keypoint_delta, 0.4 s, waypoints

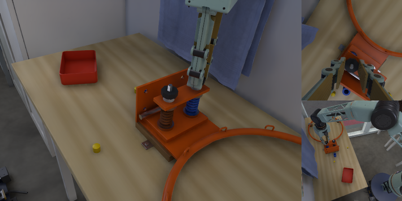R 129 303 492, 0 100 0, -44 0 -90, 34. Camera 465, 3 62 78, 100 -5 0

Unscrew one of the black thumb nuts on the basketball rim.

R500498500492500497508500502
